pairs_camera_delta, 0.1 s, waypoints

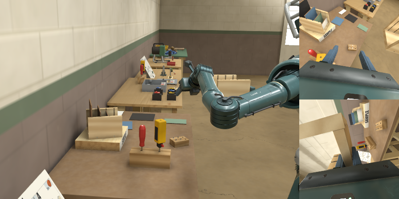R 460 -15 1716, -98 3 -19, -1 97 24, 18. L 165 -31 1425, -24 37 90, 96 -6 28, 66. Base. Camera 680, 1 -97 -25

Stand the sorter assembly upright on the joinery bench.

R: position x=+0 y=-2 z=-2 rotation rx=+0.6 ry=+0.1 rz=+0.4 grip=-18 | L: position x=+0 y=+0 z=-1 rotation rx=+0.0 ry=+0.8 rz=+0.2 | base forward=+2 left=-3 turn_left=-1.1
